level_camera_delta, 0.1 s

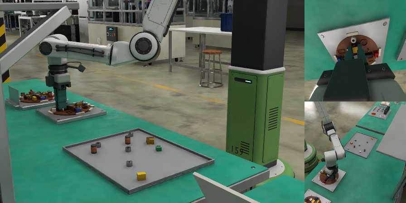R -346 370 1397, 0 100 0, -61 0 79, 16. Base. Camera 411, 0 25 97, 100 1 0

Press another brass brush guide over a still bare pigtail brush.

R500514500500500500484 B500500500
